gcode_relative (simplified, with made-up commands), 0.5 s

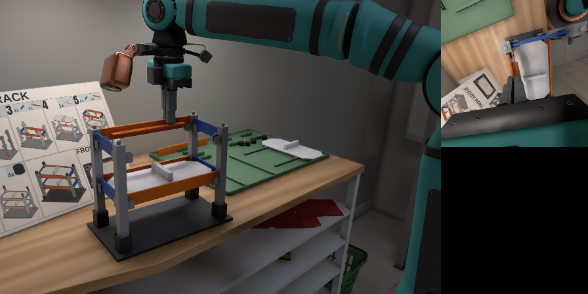R 629 -74 226, 0 0 -100, -87 50 0, 3. Camera 220 653 446, 34 -88 -33, -93 -38 4

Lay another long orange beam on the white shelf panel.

G91 G1 X-0.9 Y-0.4 Z-2.5 A0.1 B0.0 C0.0 S13.6
